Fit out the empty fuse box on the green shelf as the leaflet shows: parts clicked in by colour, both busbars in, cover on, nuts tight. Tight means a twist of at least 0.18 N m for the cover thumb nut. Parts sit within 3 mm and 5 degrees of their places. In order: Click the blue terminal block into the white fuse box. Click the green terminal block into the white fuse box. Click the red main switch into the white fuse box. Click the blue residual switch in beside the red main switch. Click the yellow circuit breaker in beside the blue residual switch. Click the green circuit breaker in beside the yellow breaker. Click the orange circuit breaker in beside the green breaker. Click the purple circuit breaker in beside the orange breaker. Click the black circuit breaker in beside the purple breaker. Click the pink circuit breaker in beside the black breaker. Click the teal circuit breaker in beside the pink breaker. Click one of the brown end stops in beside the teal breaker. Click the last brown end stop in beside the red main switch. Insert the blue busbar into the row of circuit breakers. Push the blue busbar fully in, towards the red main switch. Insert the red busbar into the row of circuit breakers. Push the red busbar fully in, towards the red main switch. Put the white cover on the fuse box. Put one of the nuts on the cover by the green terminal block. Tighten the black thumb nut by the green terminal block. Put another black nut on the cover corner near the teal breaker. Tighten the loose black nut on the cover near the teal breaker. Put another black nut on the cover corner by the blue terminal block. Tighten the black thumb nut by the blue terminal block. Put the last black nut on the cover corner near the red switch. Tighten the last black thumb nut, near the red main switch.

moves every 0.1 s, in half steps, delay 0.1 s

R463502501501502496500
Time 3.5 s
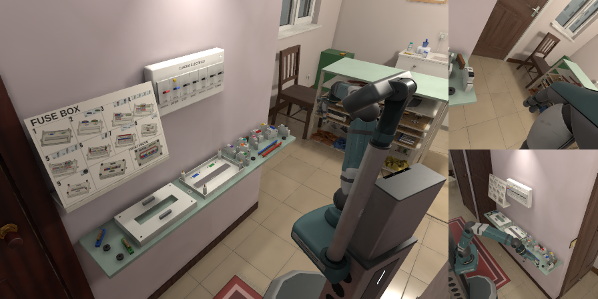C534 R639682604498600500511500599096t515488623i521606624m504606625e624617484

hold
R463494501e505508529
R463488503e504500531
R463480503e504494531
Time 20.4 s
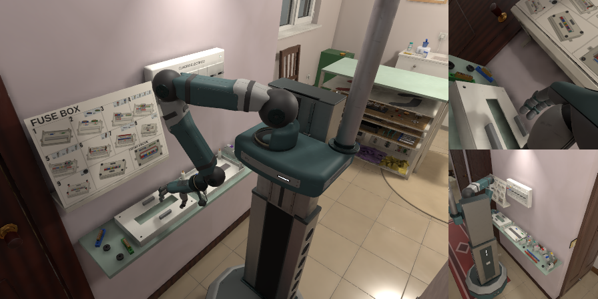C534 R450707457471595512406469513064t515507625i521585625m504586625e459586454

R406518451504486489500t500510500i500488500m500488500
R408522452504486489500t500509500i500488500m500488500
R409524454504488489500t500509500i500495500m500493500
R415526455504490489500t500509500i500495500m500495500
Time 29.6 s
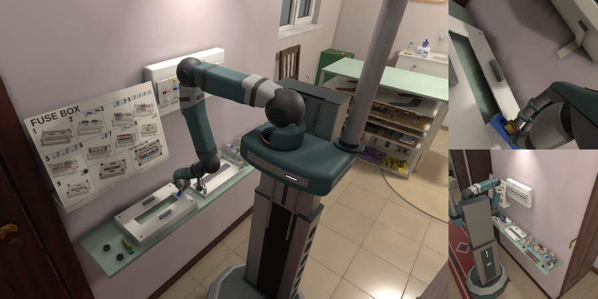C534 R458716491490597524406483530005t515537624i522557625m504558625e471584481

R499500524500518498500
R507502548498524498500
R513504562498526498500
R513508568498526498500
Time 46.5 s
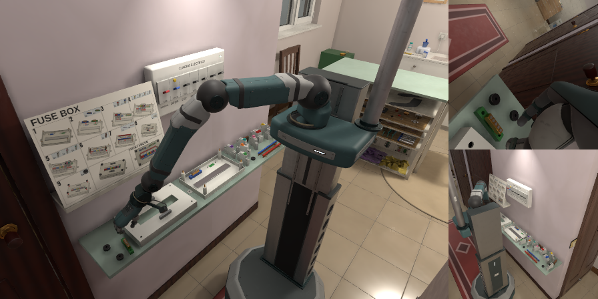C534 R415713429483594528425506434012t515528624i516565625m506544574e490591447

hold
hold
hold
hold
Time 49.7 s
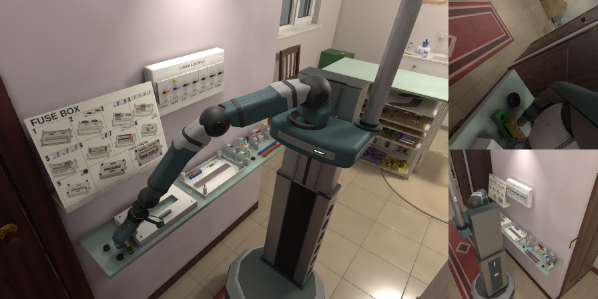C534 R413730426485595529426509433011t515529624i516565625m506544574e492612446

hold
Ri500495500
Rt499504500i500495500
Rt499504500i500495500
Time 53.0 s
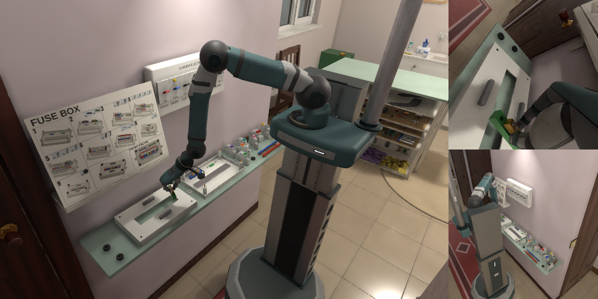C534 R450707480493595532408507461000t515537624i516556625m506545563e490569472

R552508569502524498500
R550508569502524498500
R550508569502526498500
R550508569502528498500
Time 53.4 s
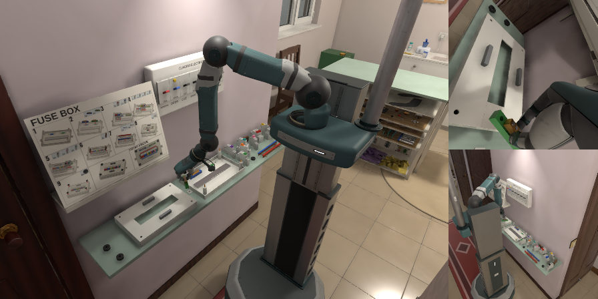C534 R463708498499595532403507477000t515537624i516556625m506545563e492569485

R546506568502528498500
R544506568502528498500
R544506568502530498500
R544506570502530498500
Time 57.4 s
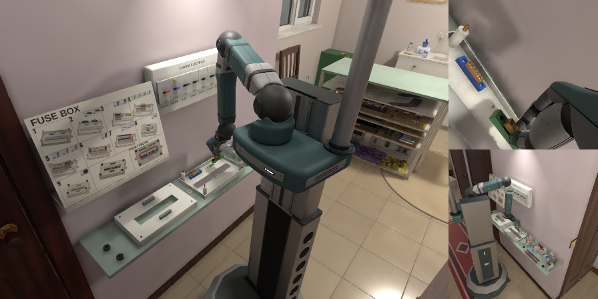C534 R496710546526595519425507566000t516537624i516556625m506545563e507568512

hold
hold
hold
R486502489
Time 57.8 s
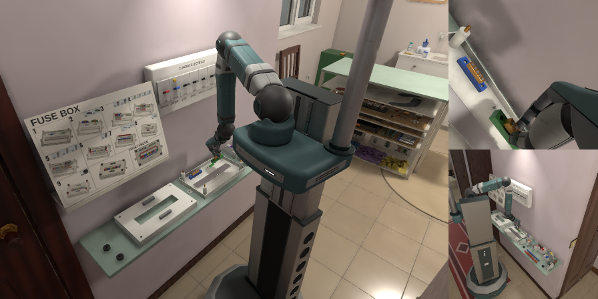C534 R495711546526595518425508566000t516537624i516556625m507545563e506569512

hold
hold
R475516501504500501500
R463540523507500503500
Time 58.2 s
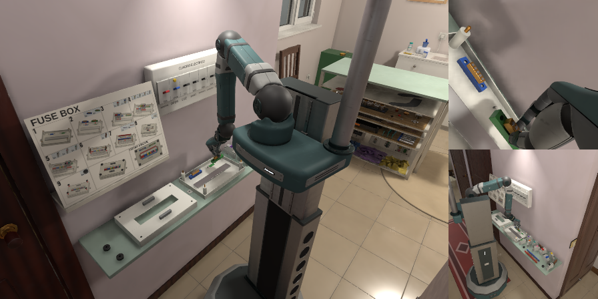C534 R495710546526595519425508565000t516537624i516556625m506545563e506568512

R457552530509502504500
R459550525509502504500
R464542517509500504500
R468532510507500503500
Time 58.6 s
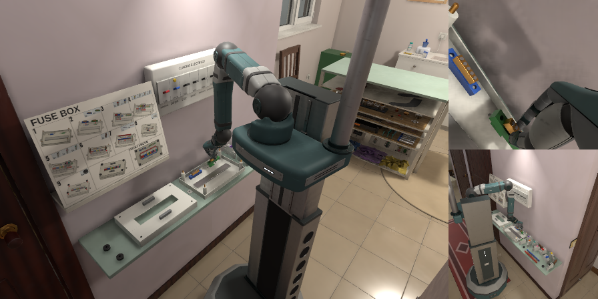C534 R490720555523594524425502566000t516537624i516556625m507545563e505579514

R475518501
R481508494
hold
hold
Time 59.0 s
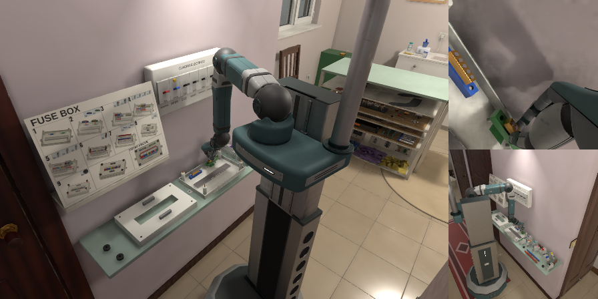C534 R488724557522594526425499566000t516537624i516556625m507545563e504584514

hold
hold
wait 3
R487508493500504500500
R486512497498508502500
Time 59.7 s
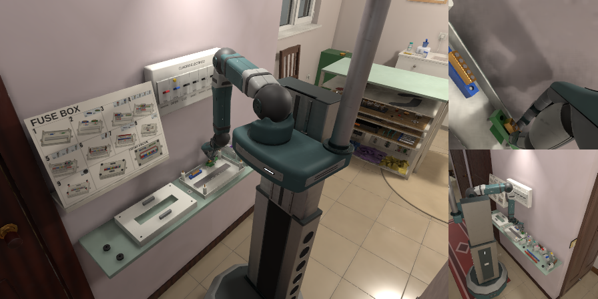C534 R488723557521594526425499566000t516537624i516556625m507545563e504584514

R487512495498506502500
R485510491
hold
hold
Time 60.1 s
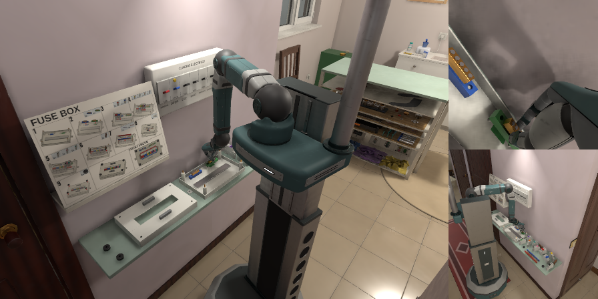C534 R488726558521595524427499568000t516537624i516556625m507545563e504586515

hold
R484504489
R484508489502500498500
R484510489
R486510489
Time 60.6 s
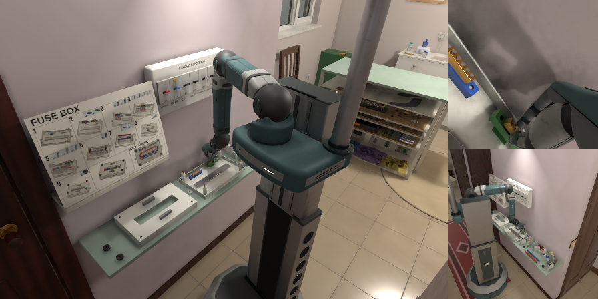C534 R488726558521595524426499568000t516537624i516556625m507545563e504587515

R485508491
R485508491
hold
hold
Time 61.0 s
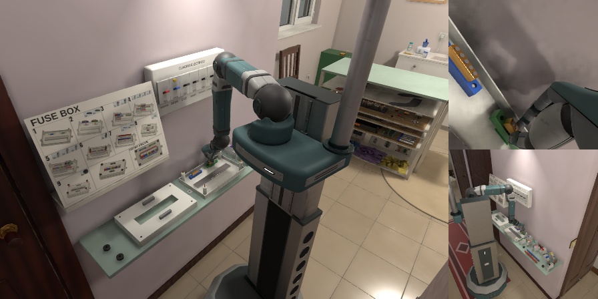C534 R488728558521595524426499568000t516537624i516556625m507545563e504588515

hold
R486506489
R486510489
R486516489
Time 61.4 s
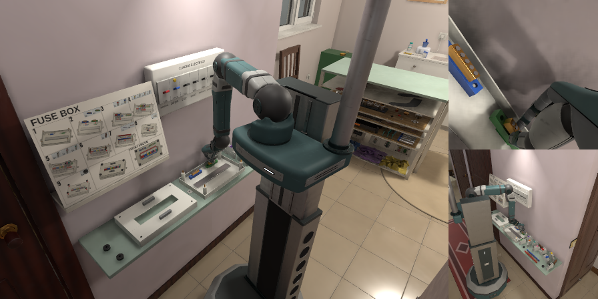C534 R488728558521595524426499568000t516537624i516556625m506545563e504589515

R486522489
R486528489
R486532489t502519493i503482493
hold
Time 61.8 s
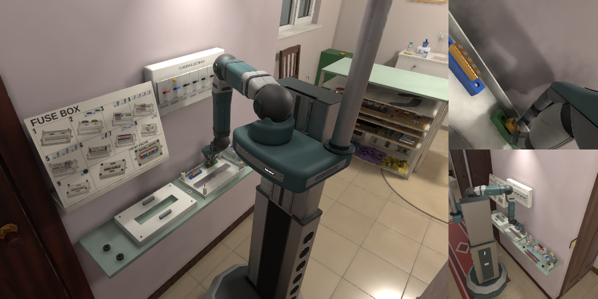C534 R488729558520595525426498568000t515537624i516555625m507545563e504590515

R487528491
hold
hold
R487520493
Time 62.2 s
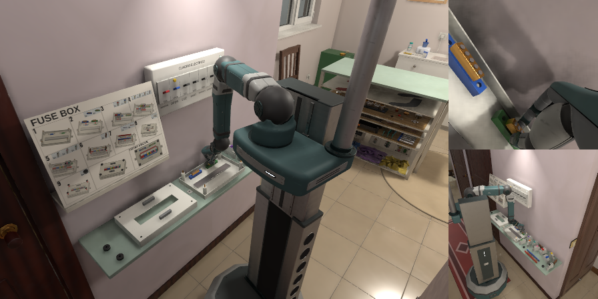C534 R488730558520594526426497568000t514537624i516555625m507545563e504592515

R489512494
R489508494
R489504494
R489502494
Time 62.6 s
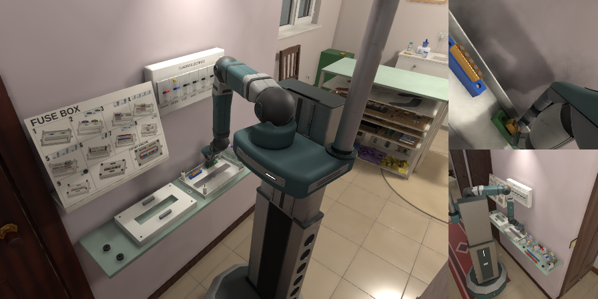C534 R487729558521595525427498568000t513536624i516555625m507545562e504592515

R489500492
R490498490
hold
R488498488
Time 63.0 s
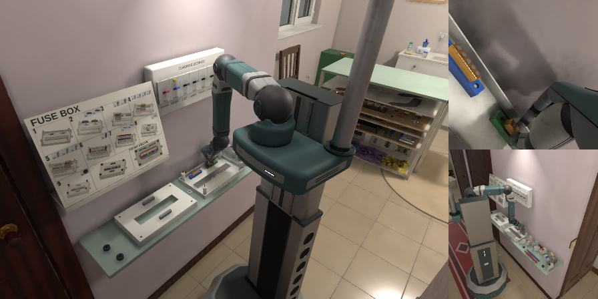C534 R487729558521595524426499568000t515535624i516554625m507545562e504590515

hold
R486498487
hold
Rt501521492
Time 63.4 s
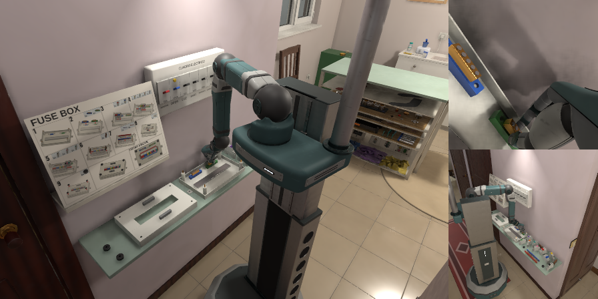C534 R488729558521595524426499568000t515535624i517555625m507545562e504589515

hold
hold
R488498489
hold
R486496489t500520492
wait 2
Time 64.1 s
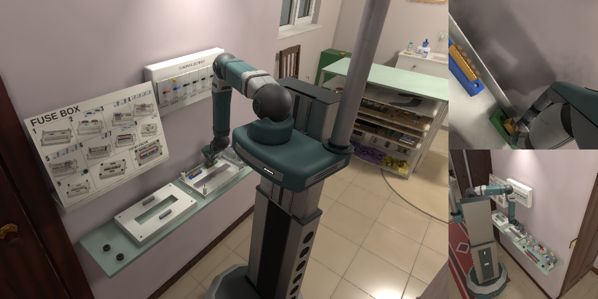C534 R488729558521595524426499568000t515536624i516555625m507545562e504589515

R488500489t500515495i502486495
R488502489t500505498i501495498
Rt500499500i500501500
R488498489t500497500i500503500
R488482488t500495500i499505500
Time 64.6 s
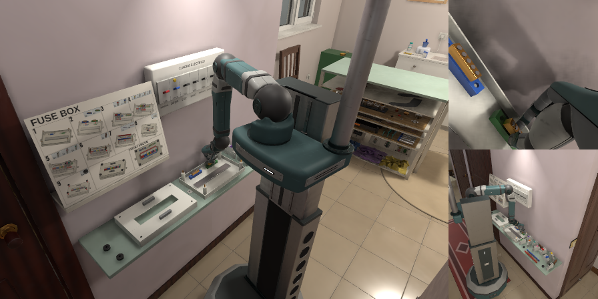C534 R488729558521595524426499568002t515534624i516557626m507545562e504589515

R491466484t500494500i499508500m500499505
R505458473t500497500m500499504
R520460459501502496500i499503500m500499507
R530466453501502496500
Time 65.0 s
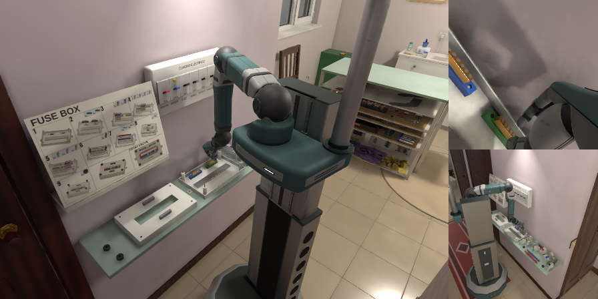C534 R491721556521595525427499568010t515529624i516564626m507544566e505583515

R527476454501504496500m500501504
R512488468m500501503
hold
Rm500500502
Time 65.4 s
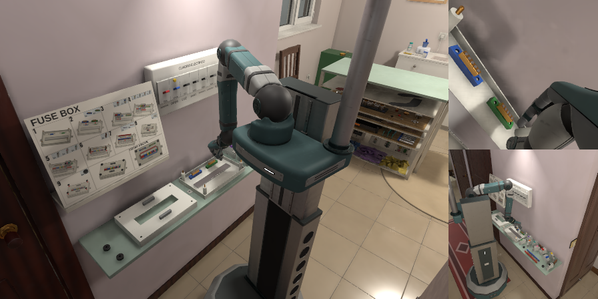C534 R497716550523594524428500569010t515529624i515564626m507544572e508576515

R487504491
Rm500500501
Rm499499501
Rt500499500i500502500m499499502
Rt499490502i500512502m499500512
Rt499476502i500524502m499510532
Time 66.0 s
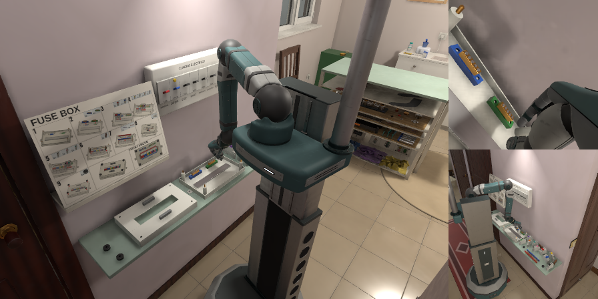C534 R497716550523594524428500569009t515529624i515564626m506543574e508576515

Rt500466499i503533499m498539546
Rt501469497i503528497m499559537
Ri502518496m499551517
Rt500491498i503508498m500527502
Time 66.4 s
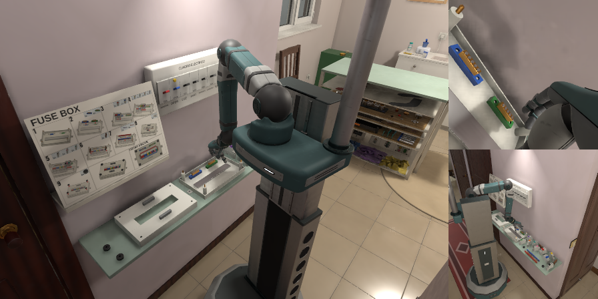C534 R497716550523594524428500569076t515497625i517598626m504578623e508576515

Rt500497499i503503499m500510499
Ri503500500
R486500489497508504500t500511501i501484501m500488500
R482498486491520513500t500516501i500484501m500488500
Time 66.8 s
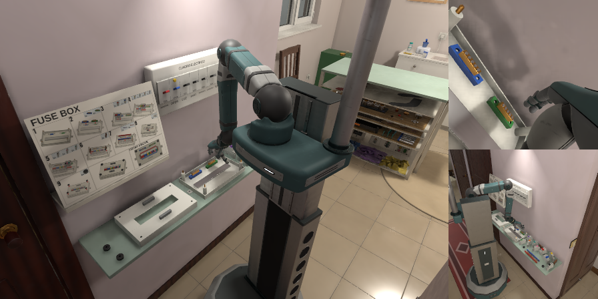C534 R497716550523594524428500569096t515488623i521606624m504606625e508576515

R481494482486532522500t500515501i500486501m500488500
R479490480483540527500t500512500m500488500
R477490481480544529500t500506500i500495500m500489500
R477492481481542527500t500505500m500495500
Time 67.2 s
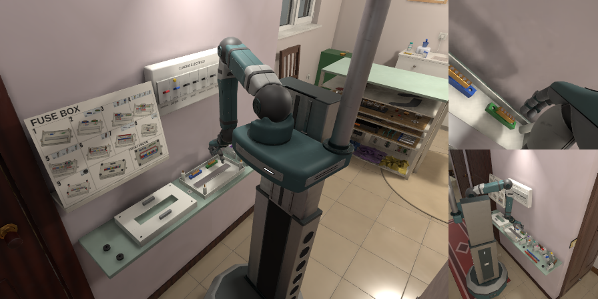C534 R496714548513599511444498582069t515505624i521588626m504590625e508574514

R481494482486532518500t500503500i500497500m500497500
R484498487492516509500t500503500i500499500
Rt500509500i500495500m500496500
Rt500503500i500498500m500499500
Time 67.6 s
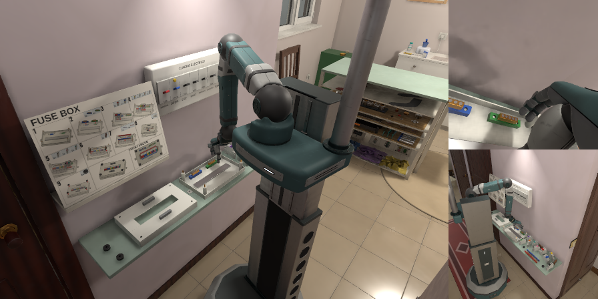C534 R494713546499600499464501593058t515510624i521584626m504584625e509571514

R488502489502500498500t500498500
Rm500501500
hold
R485504491 B500500505
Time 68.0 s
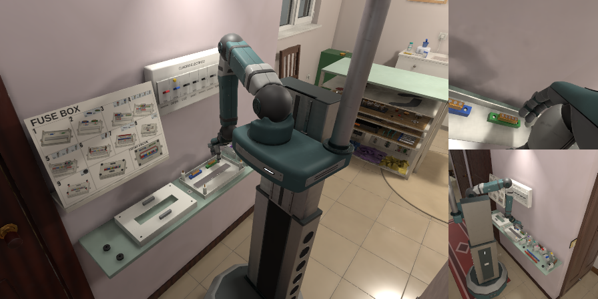C534 R494713546499600499464500593055t515512624i521582626m504582625e509571514

B500500519
B500500538
R484502487 B500500552
B500500557
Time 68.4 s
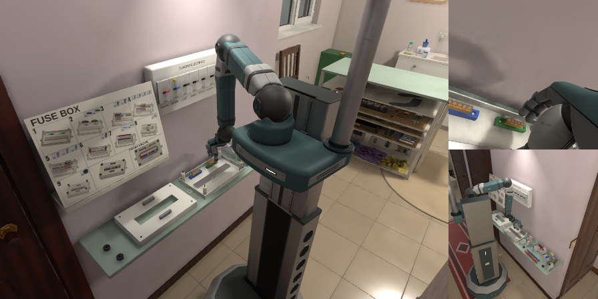C534 R489713543499600499459500591056t515511624i521582626m504582625e505571511

B500500553
B500500539
B502500522
R477510506 B498500507
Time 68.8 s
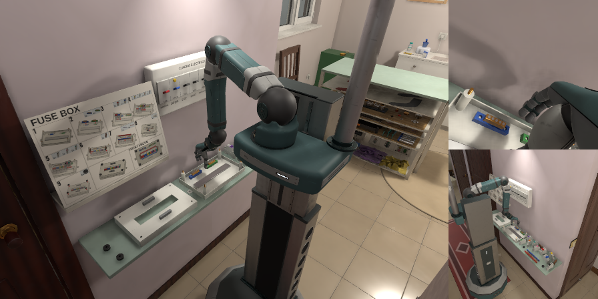C534 R477712531499600500446499584056t515511624i521582626m504583625e497572505

R468516516 B487500497
B472500493
B459500494
B448500493
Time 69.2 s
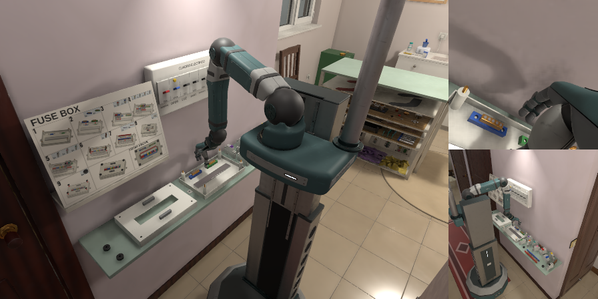C534 R479714538499600498445501583056t515511624i521582626m504583625e499573508

R483496472 B441500493
B436500493
B434500492
B435500492
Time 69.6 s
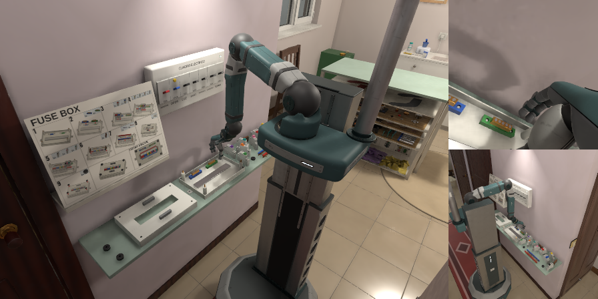C534 R497713556499600499446500584056t515511624i521582626m504583625e516573527

B438500493
B444500494
B455500495
B466500494
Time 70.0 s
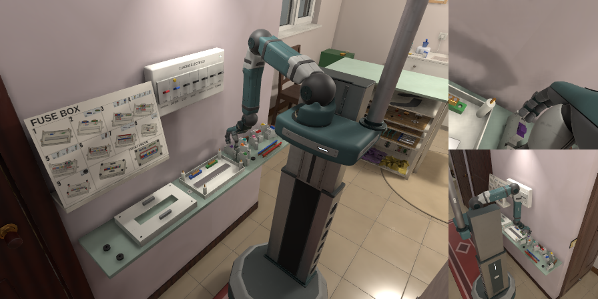C534 R517713576499600499448500585056t515511624i521582626m504583625e535573547

B477500497
B489500499
B492500501
B484500503
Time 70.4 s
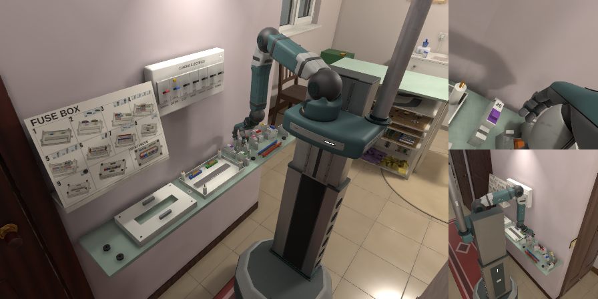C534 R525713585499600499449500586056t515511624i521582626m504583625e543573555

B470500505
B458500505
B448500505
B441500506
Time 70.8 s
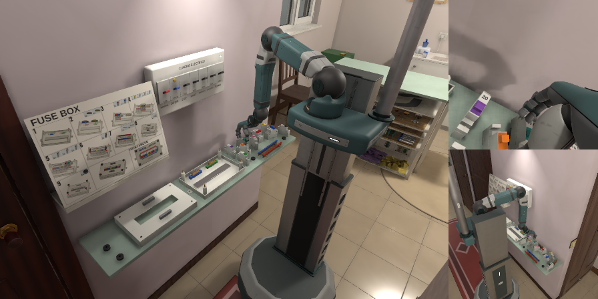C534 R532713592499600499448500585056t515511624i521582626m504583625e550573563

B437500507
B435500508
B436500508
B440500507
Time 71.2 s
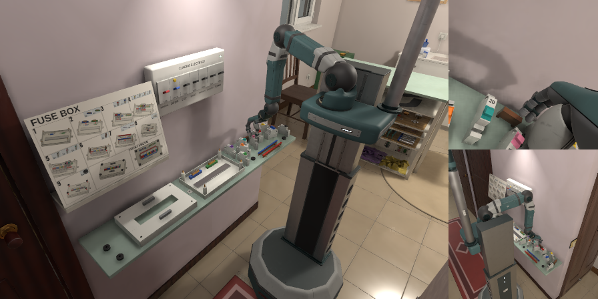C534 R546714608500600499447500585056t515511624i521582626m504583625e567573581

B447500506
B455500505
B467500504
B481500502
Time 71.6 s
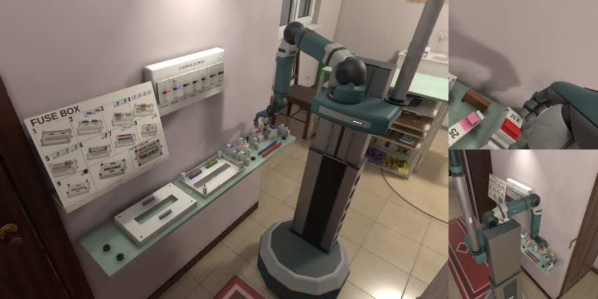C534 R560713624499600499446500584056t515511624i521582626m504583625e581572597

hold
hold
hold
hold
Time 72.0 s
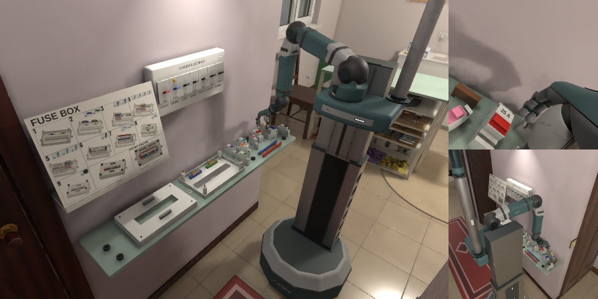C534 R562713627500600499445500584056t515511624i521582626m504583625e584572600

hold
hold
hold
R480506500502496500500
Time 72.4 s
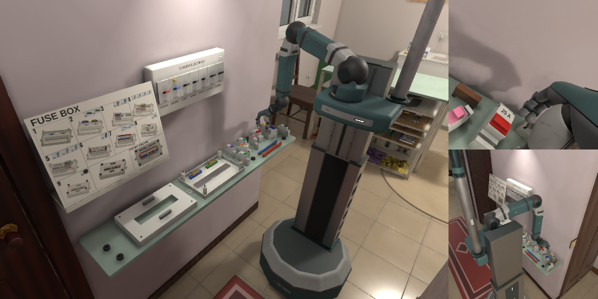C534 R562713627500600499445500584056t515511624i521582626m504583625e584572600

R462514505504492501500
R465524503504492501500
R479530502
R490530500
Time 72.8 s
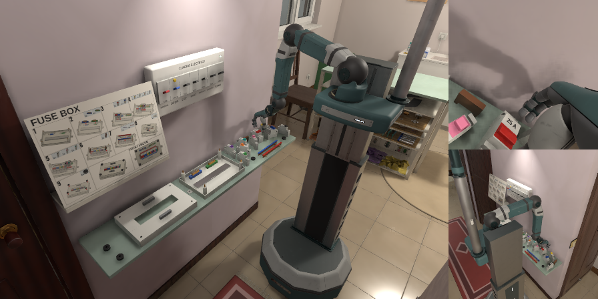C534 R556716628499600501442498581056t515511624i521582626m504583625e581576599

R496526499
R500516498
hold
hold
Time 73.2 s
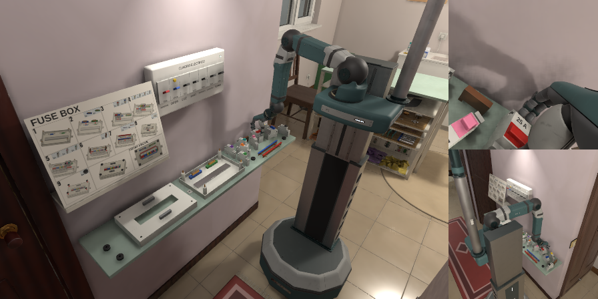C534 R555721628499600501441498581056t515511624i521582626m504583625e580581600

hold
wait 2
R499498504
R501496506
R500496508
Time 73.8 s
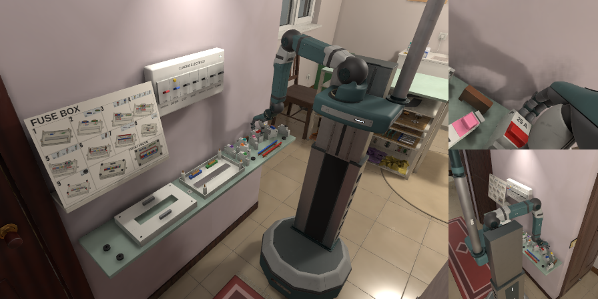C534 R555721628499600502441498581056t515511624i521582626m504583625e580581600

R500496508
hold
hold
hold
